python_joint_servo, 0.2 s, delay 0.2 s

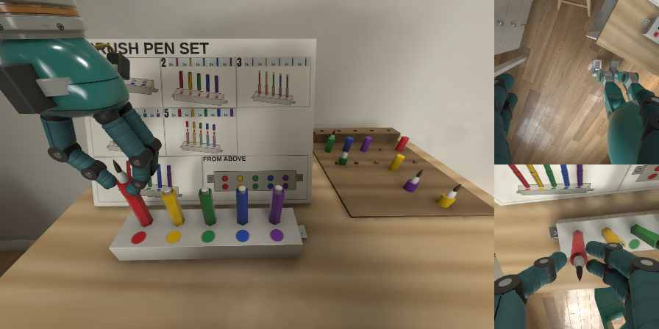R joints 89 25 -76 90 85 -86 -161, 411 39 126, 0 0 -100, -43 -90 0, 20, tips 0 -19 145, 12 18 146, -12 18 147. L joints 6 129 23 108 -47 94 -60, 313 358 418, 0 -1 -100, 0 -100 1, 126, tips 0 75 145, 12 -74 147, -12 -74 147. Torso joints 486. Base. Head -24 37. Camera 188 -36 277, 73 -33 -60, -41 -91 0
right.servo_j([1.559, 0.437, -1.327, 1.577, 1.479, -1.502, -2.816])
right.gripper.move(0.020)
right.move_thumb(0.000, -0.019, 0.145)
right.move_index(0.012, 0.018, 0.146)
right.move_middle(-0.012, 0.018, 0.147)
left.servo_j([0.103, 2.251, 0.394, 1.877, -0.815, 1.639, -1.051])
left.gripper.move(0.126)
left.move_thumb(0.000, 0.075, 0.145)
left.move_index(0.012, -0.074, 0.147)
left.move_middle(-0.012, -0.074, 0.147)
torso.move(0.486)
base.move(0.000, 0.000, 0.000)
head.move(-0.420, 0.640)

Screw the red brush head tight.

right.servo_j([1.560, 0.436, -1.327, 1.577, 1.479, -1.503, -2.812])
right.gripper.move(0.010)
right.move_thumb(0.000, -0.015, 0.145)
right.move_index(0.012, 0.014, 0.146)
right.move_middle(-0.012, 0.011, 0.147)
